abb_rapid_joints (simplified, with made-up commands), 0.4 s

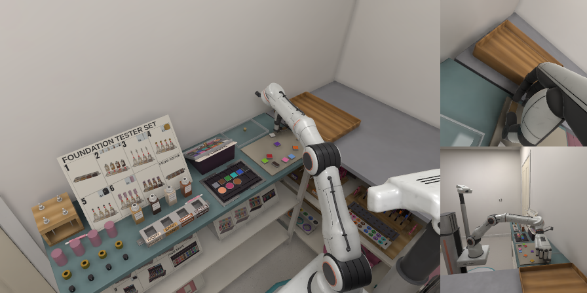R joints 23 41 54 -62 88 51, 695 -399 14, 0 0 -100, -6 -100 0, 13, tips 24 42 155, 24 91 158, 9 62 105, -14 57 94, -30 56 85. Torso joints 296. Base. Camera -45 585 930, 60 -46 -66, -61 -79 0
MoveAbsJ [23.0,41.4,54.0,-62.1,88.2,51.5], v10, fine, tool0;
g_MoveTo 13.1;
Set_thumb [23.9,42.1,155.5];
Set_index [24.3,90.8,157.5];
Set_middle [9.2,62.2,104.8];
Set_ring [-13.7,57.2,93.6];
Set_little [-30.1,55.9,84.7];
Set_torso [296.0];
Set_base [0.0,0.0,0.0];

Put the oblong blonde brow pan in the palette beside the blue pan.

g_MoveTo 0.0;
Set_thumb [25.1,49.1,151.7];
Set_index [25.4,83.6,153.4];
Set_middle [9.2,62.2,98.8];
Set_ring [-13.7,57.2,88.6];
Set_little [-29.1,56.4,79.8];
Set_base [-0.1,0.0,0.0];
